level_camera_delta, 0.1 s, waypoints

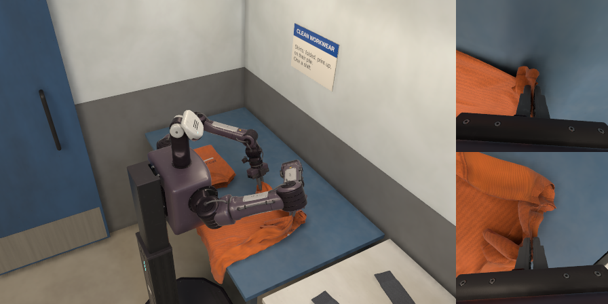R 283 1314 1333, 3 100 8, 94 0 -34, 3. L 159 1380 1596, 21 94 -27, 79 0 62, 4. Base. Camera 2237, -1 58 81, 100 1 0

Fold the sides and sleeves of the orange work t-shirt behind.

R533493473500472499497 L504495506500500500496 B500500500
